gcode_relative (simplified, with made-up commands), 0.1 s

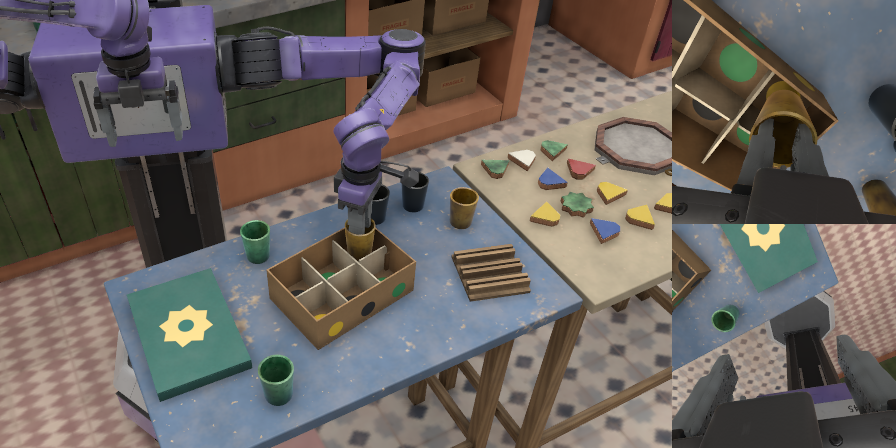R 356 50 346, 0 0 -100, 0 -100 0, 94. L 376 402 109, -1 0 -100, -85 53 1, 20. Base. Camera 1323 226 1010, -72 10 -68, 14 99 -1

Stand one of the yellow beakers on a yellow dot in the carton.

T2 G91 G1 X0.6 Y-0.2 Z-6.4 A0.0 B0.0 C0.0 S22.0
